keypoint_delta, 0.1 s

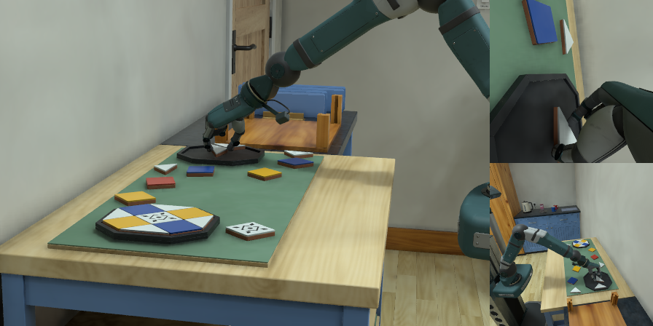R -48 372 1797, -12 85 52, -97 0 -23, 18, tips 15 24 124, 15 70 125, 7 44 66. Camera 408, 0 22 97, 100 -2 0

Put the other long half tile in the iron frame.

R500501500504500501495500499t500498500i500502500m500500500
